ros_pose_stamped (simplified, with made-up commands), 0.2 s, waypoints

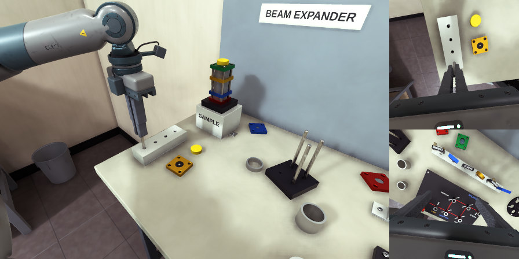R 365 -373 240, 0 0 -100, 0 -100 0, 128. L 465 336 99, 0 0 -100, -36 -93 0, 7. Base. Head 23 35. Camera 134 35 396, 76 32 -57, 39 -92 0
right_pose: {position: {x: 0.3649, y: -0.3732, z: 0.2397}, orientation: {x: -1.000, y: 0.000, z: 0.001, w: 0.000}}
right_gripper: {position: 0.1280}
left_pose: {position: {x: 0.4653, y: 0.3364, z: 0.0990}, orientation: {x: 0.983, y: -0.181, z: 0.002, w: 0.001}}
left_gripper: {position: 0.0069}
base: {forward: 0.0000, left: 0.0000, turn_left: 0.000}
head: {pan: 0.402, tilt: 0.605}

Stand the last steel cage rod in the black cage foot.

right_pose: {position: {x: 0.3649, y: -0.3733, z: 0.2397}, orientation: {x: -1.000, y: 0.000, z: 0.001, w: 0.000}}
left_pose: {position: {x: 0.4654, y: 0.3363, z: 0.1171}, orientation: {x: 0.983, y: -0.181, z: 0.002, w: 0.001}}
left_gripper: {position: 0.0000}
base: {forward: 0.0001, left: -0.0001, turn_left: 0.000}
